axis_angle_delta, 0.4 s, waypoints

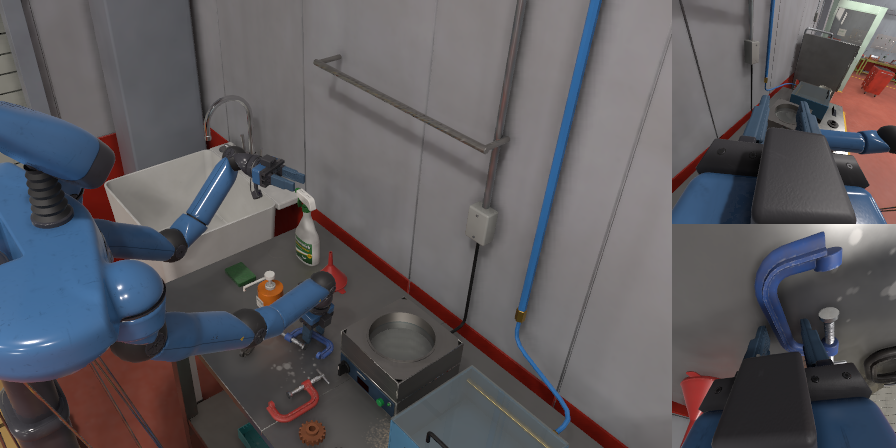R 650 -4 16, -3 17 -99, -99 -13 1, 46. L 703 146 464, 34 -94 -3, -94 -34 0, 40. Camera -171 -1164 1437, 50 64 -58, 79 -61 1

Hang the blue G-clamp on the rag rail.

right position: 0.0 0.0 -0.3; rotation: 0.13 -0.99 -0.03 0.1; gripper: 0.6
left position: 0.0 0.0 0.0
